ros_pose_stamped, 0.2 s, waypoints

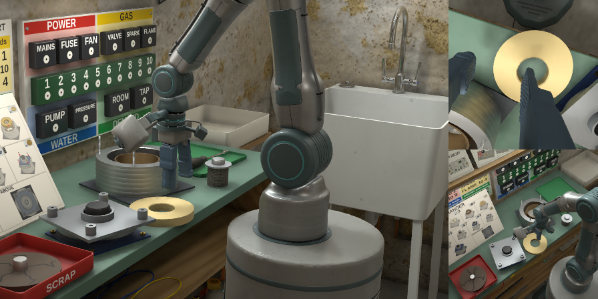R 346 -38 76, 1 0 -100, 10 100 0, 64. Base. Camera -357 1470 632, 34 -90 -27, -93 -36 4
pose: {position: {x: 0.3455, y: -0.0384, z: 0.0761}, orientation: {x: 0.049, y: 0.999, z: -0.001, w: 0.004}}
gripper: {position: 0.0640}
base: {forward: 0.0000, left: 0.0000, turn_left: 0.000}

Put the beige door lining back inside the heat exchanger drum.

pose: {position: {x: 0.3489, y: -0.0385, z: 0.0712}, orientation: {x: 0.049, y: 0.999, z: 0.000, w: 0.003}}
